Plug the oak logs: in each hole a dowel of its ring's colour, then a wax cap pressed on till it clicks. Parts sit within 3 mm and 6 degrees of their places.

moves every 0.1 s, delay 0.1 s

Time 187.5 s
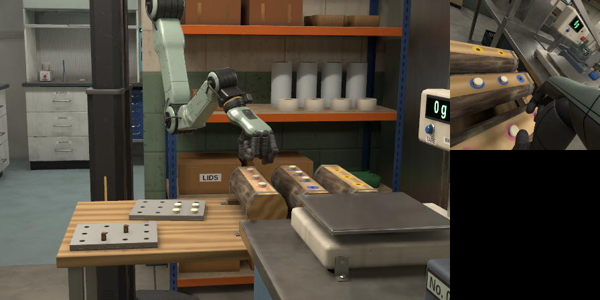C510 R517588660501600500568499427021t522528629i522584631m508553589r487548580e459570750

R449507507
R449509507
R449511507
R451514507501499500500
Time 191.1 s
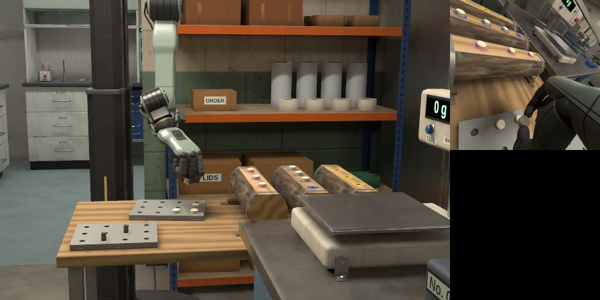C510 R476600665500600500570500428008t522536629i524573631m508553582r487550572e447573764

R544477485500500500500m500500499r500500499
R546482485
R547486484
R547488484500501499500
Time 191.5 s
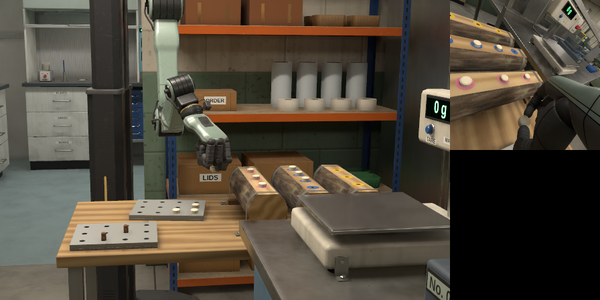C510 R497592658499600500570501428007t522536629i524573630m508553581r487550572e453571752

R548491484i500496499
R549493484t500504498m500501499r500501499
R549494483m500501498r500501498
R549496483499501499500
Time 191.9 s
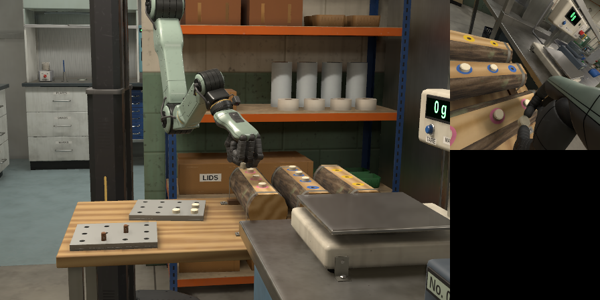C510 R518588651500600501569501427007t522536629i524573631m508553580r487550570e463566741

R549497483
R549498483
R548499483
R548501484499501500500
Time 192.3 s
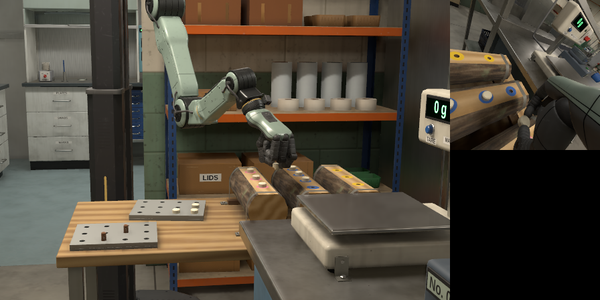C510 R540588643500600501568501427007t522537629i524573631m508554579r487551570e475559731

R547506484
R542511485
R528516490
R513517495
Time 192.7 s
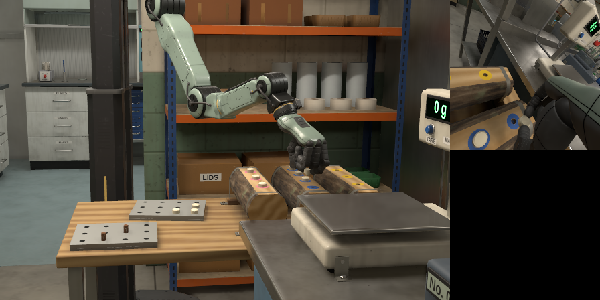C510 R558592637499600501568501426007t522537629i524573631m508554579r487551570e485550724

R503512498
hold
R499501500t501503499i501496498m500500499
Rt501502500m500500501r500500501
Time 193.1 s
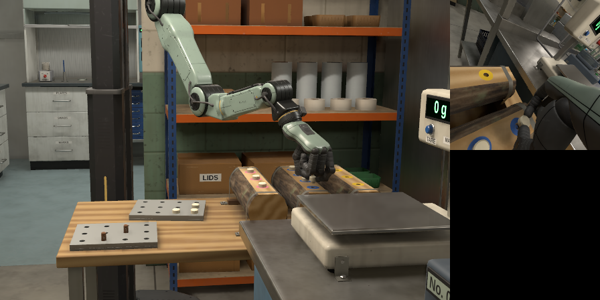C510 R559595636500600500568500426007t522536629i524573631m508554578r487551570e485550724

Rm500499502r500499502
R500503500m500499503
R499507499i500497499r500500502
R499507500
